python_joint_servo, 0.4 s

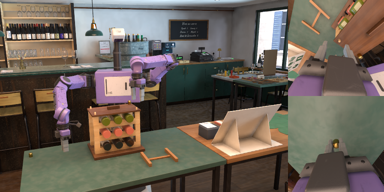R joints 100 25 46 51 102 79 -127, 654 -286 884, 1 0 -100, -87 -50 -1, 21. L joints 130 31 64 88 -22 -108 39, 519 140 1137, 0 0 -100, -69 -72 0, 56. Torso joints 761. Base. Camera 2091 110 1507, -97 4 -22, 5 100 -2
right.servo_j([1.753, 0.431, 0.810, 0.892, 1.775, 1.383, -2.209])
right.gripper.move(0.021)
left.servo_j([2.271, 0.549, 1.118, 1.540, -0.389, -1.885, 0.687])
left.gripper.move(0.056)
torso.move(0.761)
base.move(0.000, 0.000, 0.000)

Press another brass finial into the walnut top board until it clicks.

right.servo_j([2.020, 0.436, 0.800, 1.045, 1.750, 1.594, -2.249])
right.gripper.move(0.000)
left.servo_j([2.434, 0.577, 1.166, 1.925, -0.322, -1.765, 0.983])
